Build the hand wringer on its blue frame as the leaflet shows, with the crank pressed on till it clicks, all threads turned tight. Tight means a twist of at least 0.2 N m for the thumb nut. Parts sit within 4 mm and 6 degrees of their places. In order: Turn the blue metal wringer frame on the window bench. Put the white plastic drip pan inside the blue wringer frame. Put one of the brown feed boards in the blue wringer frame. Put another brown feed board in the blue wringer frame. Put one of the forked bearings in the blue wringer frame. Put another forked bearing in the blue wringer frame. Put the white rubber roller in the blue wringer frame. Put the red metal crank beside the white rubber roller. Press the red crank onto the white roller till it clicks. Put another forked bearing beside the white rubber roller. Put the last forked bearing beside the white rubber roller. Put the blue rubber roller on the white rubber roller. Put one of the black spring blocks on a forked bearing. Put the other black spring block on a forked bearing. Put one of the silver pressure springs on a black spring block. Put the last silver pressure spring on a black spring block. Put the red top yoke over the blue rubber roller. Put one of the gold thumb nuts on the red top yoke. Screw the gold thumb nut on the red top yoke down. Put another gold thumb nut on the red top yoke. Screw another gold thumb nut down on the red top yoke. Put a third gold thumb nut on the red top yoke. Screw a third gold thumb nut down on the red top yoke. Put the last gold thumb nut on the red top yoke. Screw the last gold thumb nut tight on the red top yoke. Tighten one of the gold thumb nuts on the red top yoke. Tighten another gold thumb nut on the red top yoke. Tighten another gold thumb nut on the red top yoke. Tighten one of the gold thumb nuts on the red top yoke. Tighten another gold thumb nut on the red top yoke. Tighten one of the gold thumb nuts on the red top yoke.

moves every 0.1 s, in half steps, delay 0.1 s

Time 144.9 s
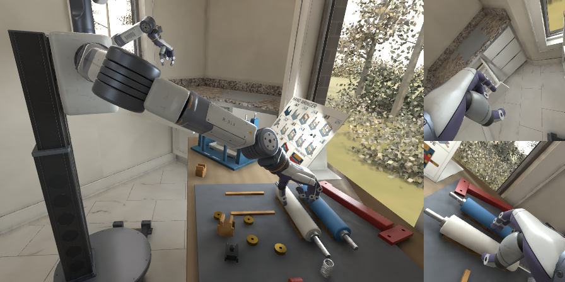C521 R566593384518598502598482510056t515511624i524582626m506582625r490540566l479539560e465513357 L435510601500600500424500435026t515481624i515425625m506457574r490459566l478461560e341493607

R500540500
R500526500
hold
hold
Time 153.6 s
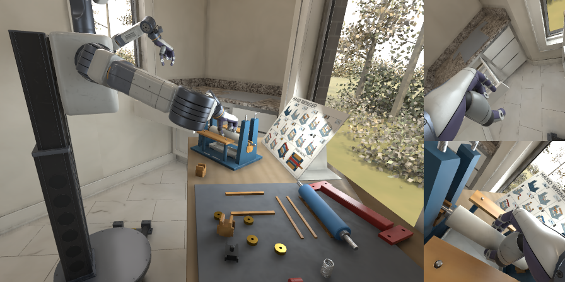C521 R523583495514598511572482567035t514521624i524571625m506571625r490543556l478542551e490530390 L435510601500600500424500435026t515481624i515425625m506457574r490459566l478461560e342493607

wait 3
R499496498
hold
hold
R497500500t501518496i499491498m500491497
Rt500499500i500499500m500499500
Rt500498500i500502500m500502500
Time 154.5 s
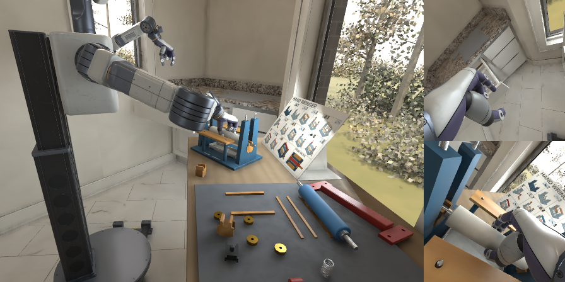C521 R523584495514598511572482567037t515519624i524572625m506572626r490543556l478542551e490530390 L435510601500600500424500435026t515481624i515425625m506457574r490459566l478461560e342493607

Rt500497500i500504500m500504500
Rt500494500i500508500m500508500r500499502l500499501
R500500500501500502500i500507500r500499504l500498504
Rt500498500i500503500m500503500r500499503l500499503
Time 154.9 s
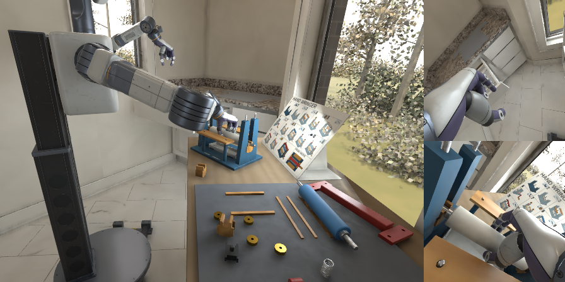C521 R522583495514598512572482567050t515513625i524579626m506579626r490542558l478540553e490530390 L435510601500600500424500435026t515481624i515425625m506457574r490459566l478461560e342493607

Rr500499506l501499506
Rt500502500r500499505
Rr500499505l501499504
R500492500r500500502
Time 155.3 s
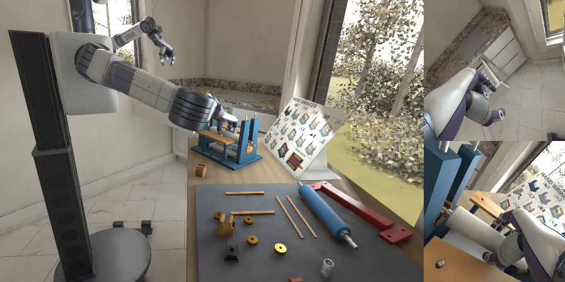C521 R523583495514598512572482567050t515514624i524579626m506579626r490540564l479539559e490530390 L435510601500600500424500435026t515481624i515425625m506457574r490459566l478461560e342493607

R500478500r500500502
R500458500r500500501
R500440500
R500434500
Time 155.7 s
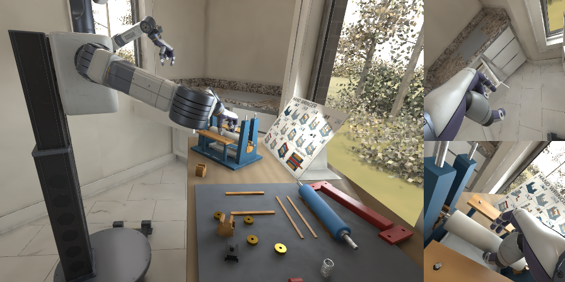C521 R523577495514598512572482567049t515515624i524579626m506579626r490540566l479539559e490528389 L435510601500600500424500435026t515481624i515425625m506457574r490459566l478461560e342493607

R500442500e506470498
R500462500
R500480500
hold
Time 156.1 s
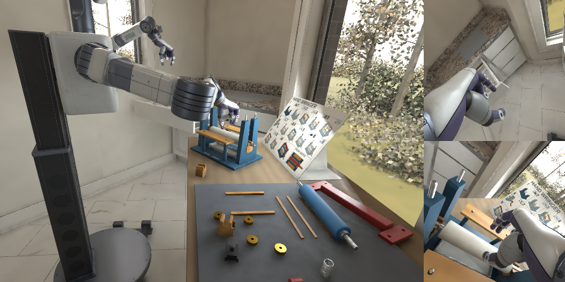C521 R522569495514598512572482567049t515515624i524579626m506579626r490540566l479539559e491524389 L435510601500600500424500435026t515481624i515425625m506457574r490459566l478461560e341493607

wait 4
R500502500
R502502499
hold
hold
hold
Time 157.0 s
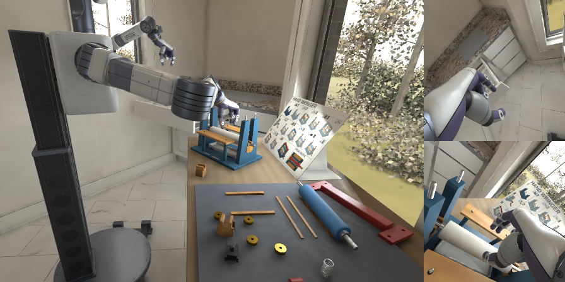C521 R523569495514598512572482567049t515515624i524579626m506579626r490540566l479539559e491524389 L435510601500600500424500435026t515481624i515425625m506457574r490459566l478461560e341493607

R500474500m500499500
R500446500t501509499i500495500m500495499r500500499l500500499
R500410500t500504500i500496500m500496500r500499500l500500501
R500392500t501513498i499493499m500493498r500500499l500500499
R502378493500502500500t500498500i500499500m501500500r500500501l500500501
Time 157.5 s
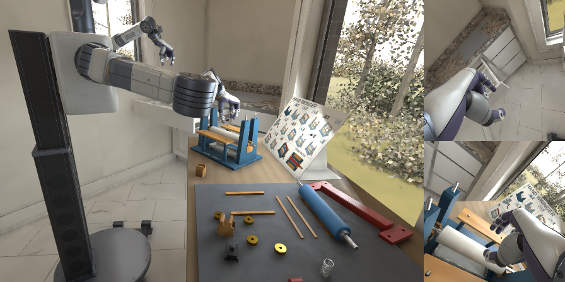C521 R523558495514598512572482567040t515520624i524575626m506575625r490540566l479539560e492519389 L435510601500600500424500435026t515481624i515425625m506457574r490459566l478461560e341493607

R500378482500506500500i500501500e503448495
R505396452501516502500
R506422422503526503500m500501500
R509462394501536504500
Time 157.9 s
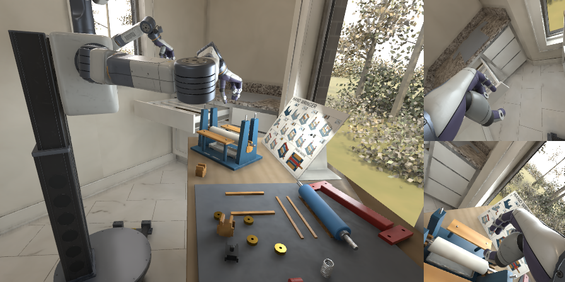C521 R523536489514598512576481562042t515519624i524575625m507575625r490540566l478539560e491511385 L435510602500600500424500435026t515481624i515425625m506457574r490459566l478461560e342494607

R510500383502540506500
R512528379502542506500
R510538380502540506500
R509542381502540506500
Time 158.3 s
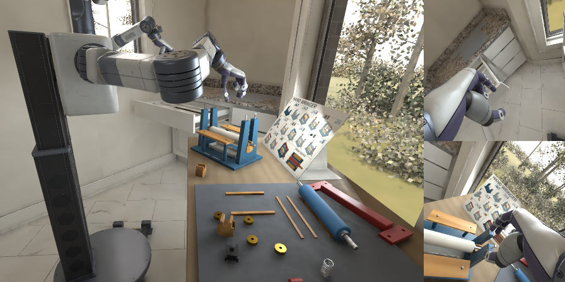C521 R525536467514599510590483540042t515518624i524575625m507576625r490540566l478539560e480510370 L435510601500600500424500435026t515481624i515425625m506457574r490459566l478461560e342494607

R510540383502540506500
R512542382504542505500
R512540382503542503500
R509542381503540503500
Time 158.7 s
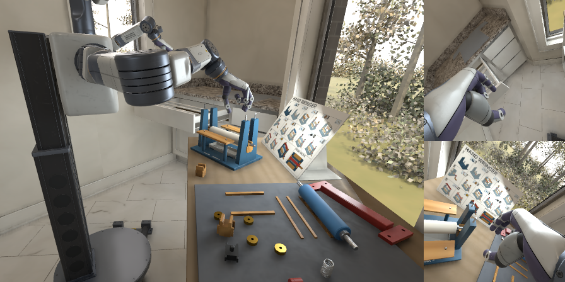C521 R527544445513599509598486514042t515518624i524575625m507576625r490540566l478539560e465509357 L435510601500600500424500435026t515481624i515425625m506457574r490459566l478461560e342494607

R509542381504540505500
R509542381505540503500
R512540382504542502500
R510540380504542502500
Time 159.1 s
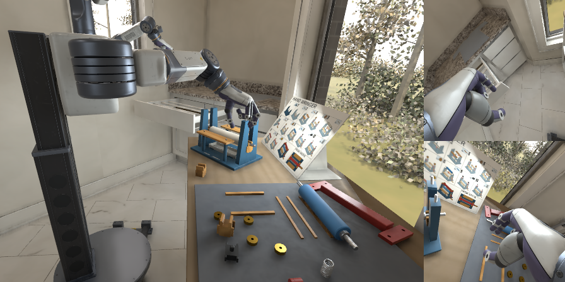C521 R529552422513599509599488488042t515518624i524575625m507576625r490540566l478539560e451505349 L435510601500600500424500435026t515481624i515425625m506457574r490459566l478461560e342494607

R512540382504542502500e445486478
R510540380504540502500
R510540383506540501500
R509542381506540501500
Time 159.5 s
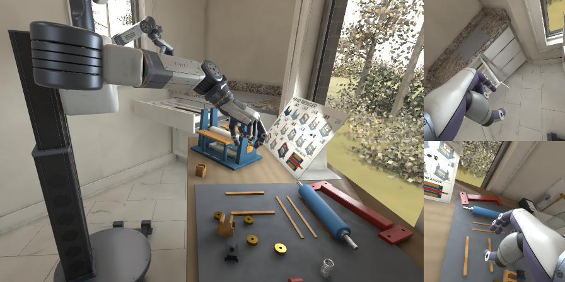C521 R531559399514599508592490462042t515518624i524575625m507576625r490540566l478539560e441502346 L435510601500600500424500435026t515481624i515425625m506457574r490459566l478461560e341493607

R509542381507542502500
R510540380506542501500
R510540380506542501500e483502496
R510540380504540499500
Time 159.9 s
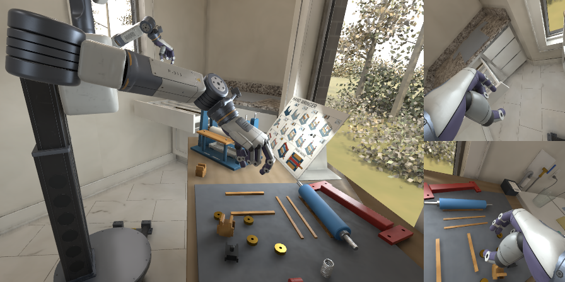C521 R532567377516598508578493438042t515518624i524575625m507576625r490540566l478539560e437500345 L435510601500600500424500435026t515481624i515425625m506457574r490459566l478461560e341493607

R509542381504540499500
R510540383504540499500
R510540383506542498500
R510542383505542496500
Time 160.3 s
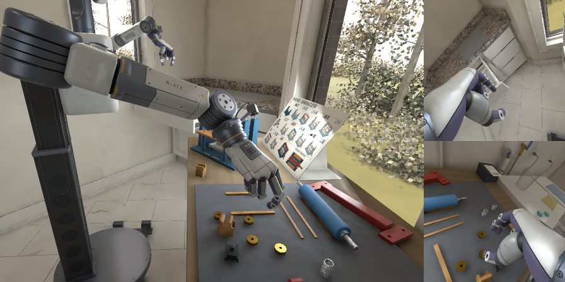C521 R534575354519598507559495419042t515518624i524575625m507576625r490540566l478539560e437501345 L435510601500600500424500435026t515481624i515425625m506457574r490459566l478461560e341493607

R509542381505542496500
R509542381503540497500
R509540381504540499500
R510538386503540497500
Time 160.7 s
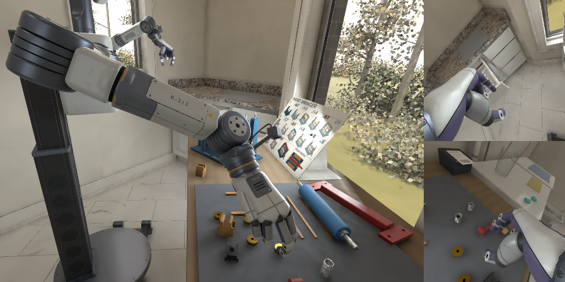C521 R536583332522597505535497407042t515518624i524575625m507576625r490540566l478539560e442502346 L435510601500600500424500435026t515481624i515425625m506457574r490459566l478461560e341493607

R509536394505538496500
R507528417503530497500
R504520442502520499500
R503510469500510500500
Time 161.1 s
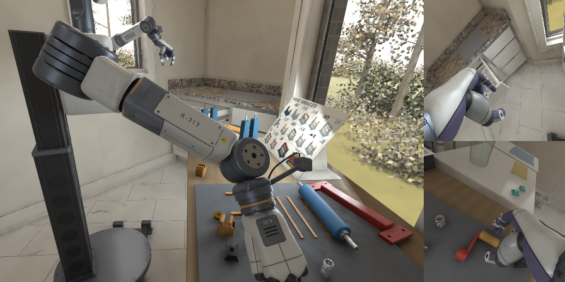C521 R538589313525597503514500401042t515518624i524575625m507576625r490540566l478539560e449505349 L435510601500600500424500435026t515481624i515425625m506457574r490459566l478461560e341493607

hold
hold
hold
R497518500
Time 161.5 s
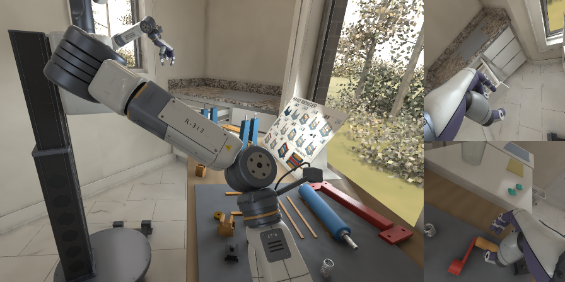C521 R538590311525597502511500401042t515518624i524575625m507576625r490540566l478539560e450506349 L435510601500600500424500435026t515481624i515425625m506457574r490459566l478461560e341493607

R496534498500502500500
R497544500
R500542500
R500538500
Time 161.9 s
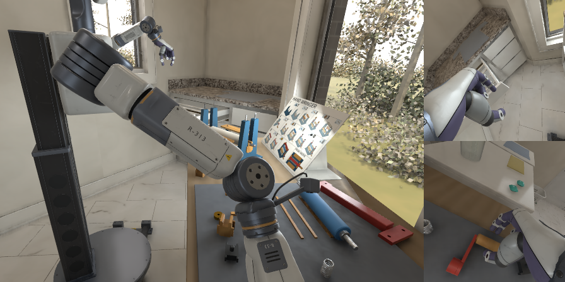C521 R538597310525597502510500401042t515518624i524575625m507576625r490540566l478539560e454507350 L435510601500600500424500435026t515481624i515425625m506457574r490459566l478461560e342493607

R499532498
R499520498
hold
hold
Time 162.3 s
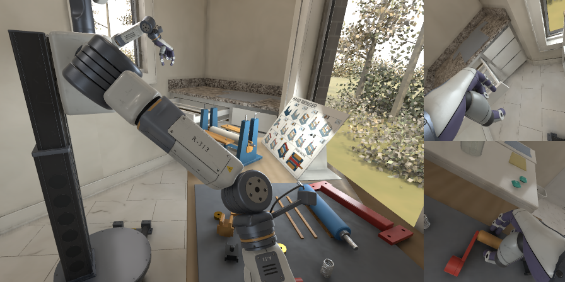C521 R537601310525597502510499401042t515518624i524575625m507575625r490540566l478539560e456509352 L435510601500600500424500435026t515481624i515425625m506457574r490459566l478461560e342493607

Rt500505500i500495500m500496501
hold
Ri500495500
Rt500503500i500495500m499495500
Rt500503500i500495500m499495500
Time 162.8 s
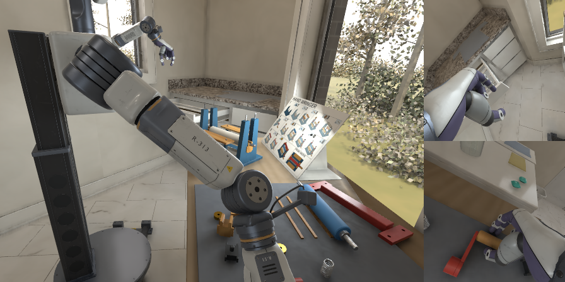C521 R537601310525597502510499400033t515523624i524570625m507573625r490540566l478539560e456509352 L434510601500600500424500435026t515481624i515425625m506457574r490459566l478461560e342493607

Rt500503500i500495500m500495500
Rt500503500i500495500m500495500
Rt500503500i500495500m500495500
Rt500503500i500495500m500495500
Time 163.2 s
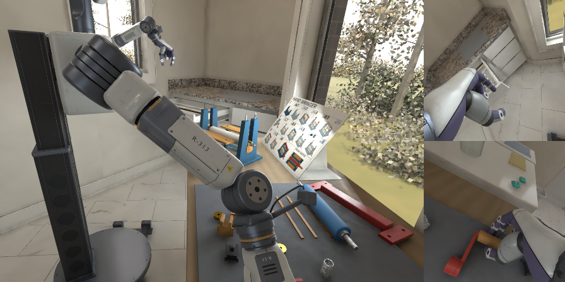C521 R537601310525597502510499400024t516526624i524564626m507567625r490540566l478539560e456509352 L434510601500600500424500435026t515481624i515425625m506457574r490459566l478461560e341493607

Rt499499500i500499500m500495500
Rm500495500
Rm500495500
Rm500495500
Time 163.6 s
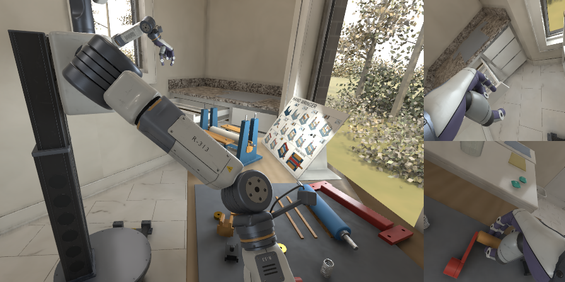C521 R537601310525597502510499400022t515525624i524563626m507562625r490540566l478539560e456509352 L434510601500600500424500435026t515481624i515425625m506457574r490459566l478461560e342493607

Rt501509499i499495499m499498499r500500499l501500499
Rt502518495i499491497m499495497r500500497l501500497
Rt502524493i498489496m499492496
R500500503t502521493r500500497l501500497
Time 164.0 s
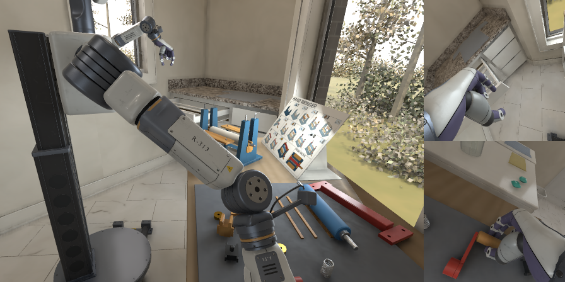C521 R537601310525597502510499401019t515527624i524561625m506561625r490540565l479539558e456509352 L435510601500600500424500435026t515481624i515425625m506457574r490459566l478461560e341493607

R500490503t502521493i498488496m500490496r500500497l501500497
R501476502t502521494r500500497
R502460499t501514497i499491498m500493498r500500497l500500498
R499450498r500500497l500500498
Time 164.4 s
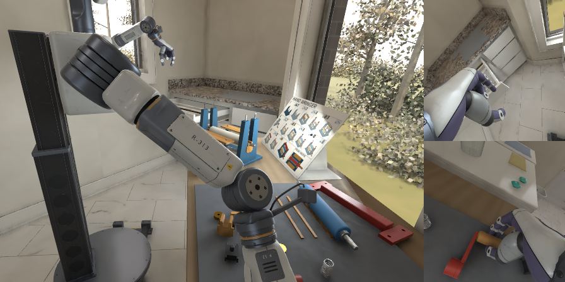C521 R538598310525597502510500401018t515528624i523561625m507561625r490540561l479539555e454507351 L435510601500600500424500435026t515481624i515425625m506457574r490459566l478461560e342493607

R499452498t502516496i499491497m499493497l500500498e473492486
R499462498t502519494i499490496m499492496r500501498l500501498e478498489
R500480500t502521493m499491496r500501498
R500492500t503522493i498489496l500501499
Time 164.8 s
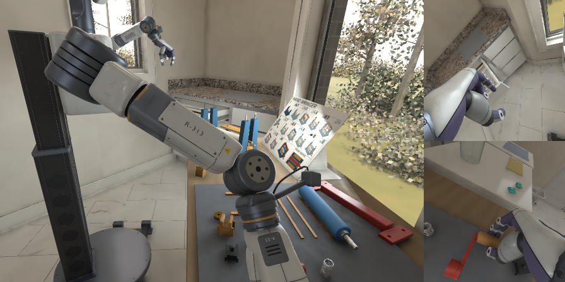C521 R537590310525597502510500400018t515527624i524560625m506561625r490540558l479540553e450506349 L435510601500600500424500435026t515481624i515425625m506457574r490459566l478461560e342493607

Rr499501499l500501499
hold
hold
R505498522502490499500r500502499l500501499
R511496545503480500500
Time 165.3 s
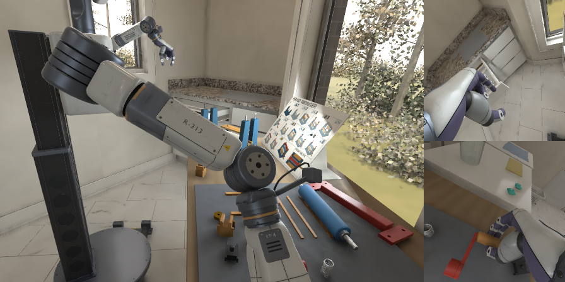C521 R537590310525597502510500401018t515527624i524561625m506561625r490541557l478541551e449506349 L435510601500600500424500435026t515481624i515425625m506457574r490459566l478461560e342493607

R518492573504470502500
R523490587505464503500
R526490598505460503500
R526490598507458502500
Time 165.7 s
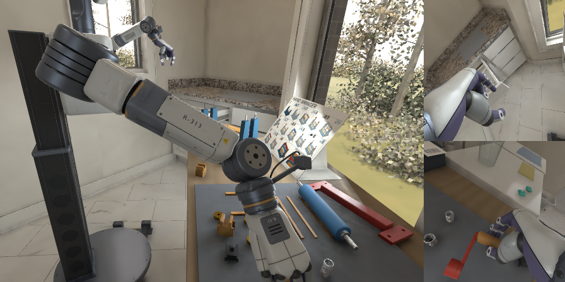C521 R541589324522597510530503405018t515527624i524561625m506561625r490543556l478542551e448505348 L435510601500600500424500435026t515481624i515425625m506457574r490459566l478461560e342493607

R524492599507458502500
R524492599507458502500
R526492601507458505500
R527490599507458505500
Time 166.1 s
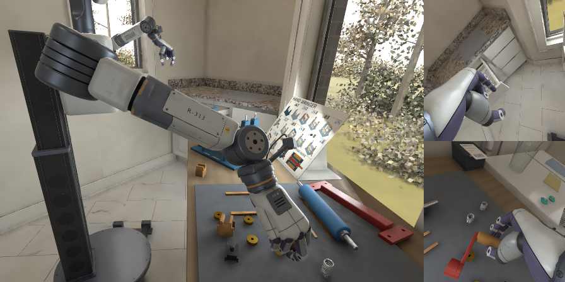C521 R545587343517597519554507416018t515527624i524561625m506561625r490543556l478542551e448505348 L435510601500600500424500435026t515481624i515425625m506457574r490459566l478461560e342493607

R526490601507458505500
R526490601505458503500
R526490601505460503500
R527490599505460503500
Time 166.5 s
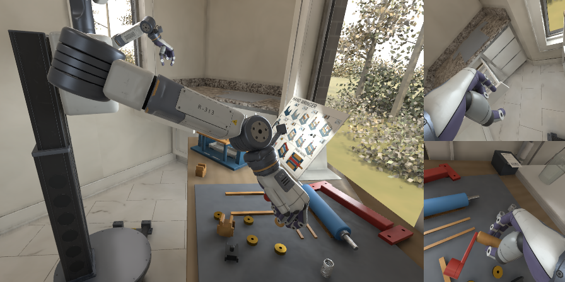C521 R550585363507597525575511434018t515527624i524561625m506561625r490543556l478542551e453506350 L435510601500600500424500435026t515481624i515425625m506457574r490459566l478461560e342493607

R527490599504458505500
R527490599502458506500
R526492601502458506500
R526492601504460507500
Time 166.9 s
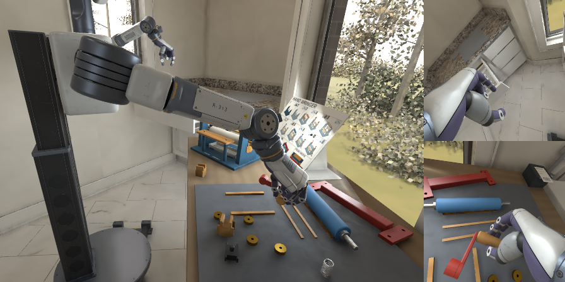C521 R555584381497596528589515457018t515527624i524561625m506561625r490543556l478542551e460509354 L435510601500600500424500435026t515481624i515425625m506457574r490459566l478461560e342493607

R527492602504460507500
R527490602502458506500
R527490602502458506500
R527490602502458506500e557508547
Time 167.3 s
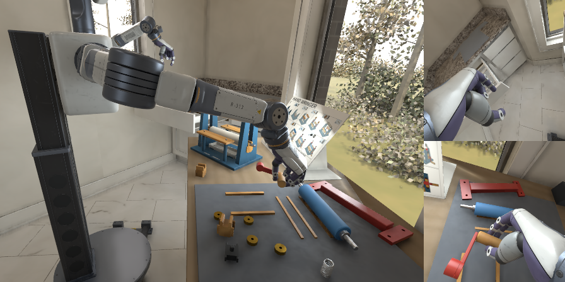C521 R559582401485595527596520483018t515527624i524561625m506561625r490543556l478542551e470512361 L435510601500600500424500435026t515481624i515425625m506457574r490459566l478461560e342493607

R527490602502460506500
R526490601499460506500
R525492603499458506500
R525492603499458506500
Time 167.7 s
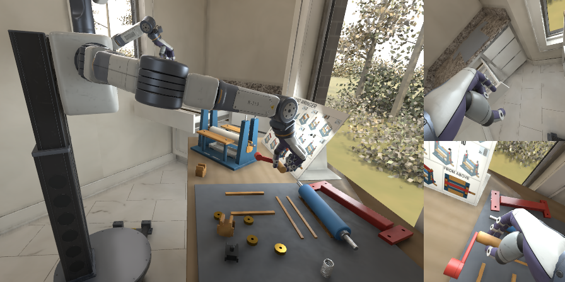C521 R564580420474594522597524509018t515527624i524561625m506561625r490543556l478542551e481514372 L435510601500600500424500435026t515481624i515425625m506457574r490459566l478461560e342493607

R527492605498458507500
R525492603497460505500
R527490605497460505500
R525492603498460507500
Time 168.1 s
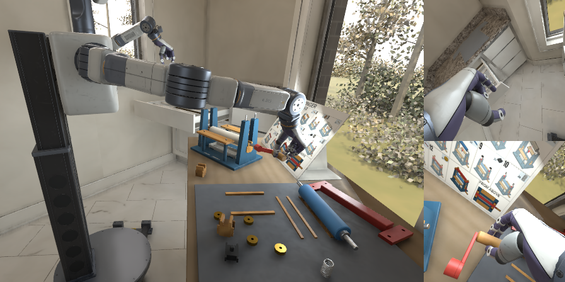C521 R569579439466593512590529534018t515528624i524561625m506561625r490543556l478542551e492517389 L435510601500600500424500435026t515481624i515425625m506457574r490459566l478461560e342493607

R525492603498458507500e547502630
R524496599498460504500
R520518582498468504500
R514544558498478504500
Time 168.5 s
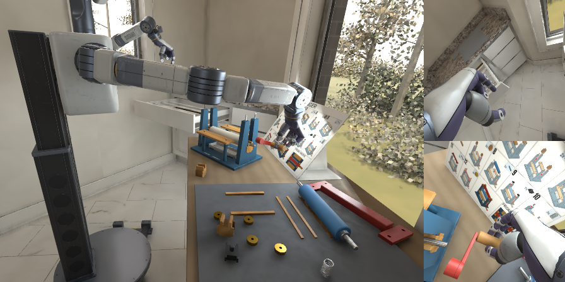C521 R573577458460592501576532556018t515528624i524561625m506561625r490543556l478542551e500518415 L435510601500600500424500435026t515481624i515425625m506457574r490459566l478461560e342493607

R506558529498488501500
R502552509
R502532496t503518495i498490497m500492497
Rt502515496i498491497m500494497
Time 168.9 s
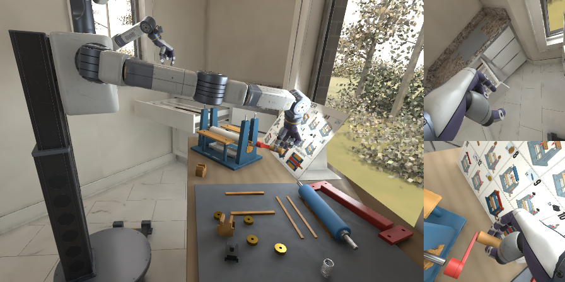C521 R574587463459591497571534562018t515528624i524561625m506561625r490543556l478542551e501523427 L435510601500600500424500435026t515481624i515425625m506457574r490459566l478461560e342493607

hold
Rt502516496
R500500500t502518495i498489496m499493497
Rt502520494i498488496m499492497
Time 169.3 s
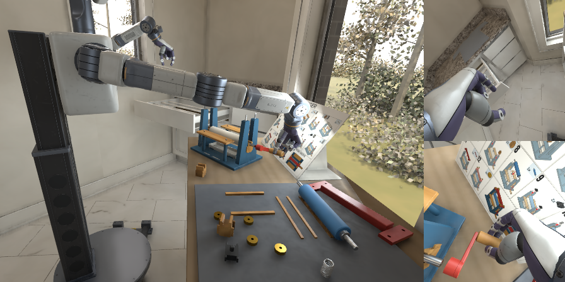C521 R574588463459591497571534561019t515527624i523561626m507561625r490543556l478542551e501523427 L435510601500600500424500435026t515481624i515425625m506457574r490459566l478461560e342493607

Rt502522493m499491496
R498500501503500503500
R494500502508500506500
R491502508509498508500
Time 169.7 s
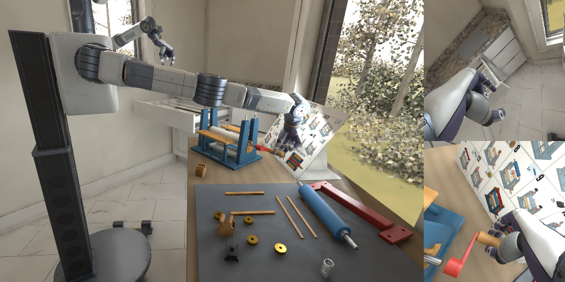C521 R574588463458591498571534562018t515528624i523561626m506561625r490543556l478542551e501523429 L435510601500600500424500435026t515481624i515425625m506457574r490459566l478461560e342493607

R491502508
R492502509503500503500
R495500504
hold
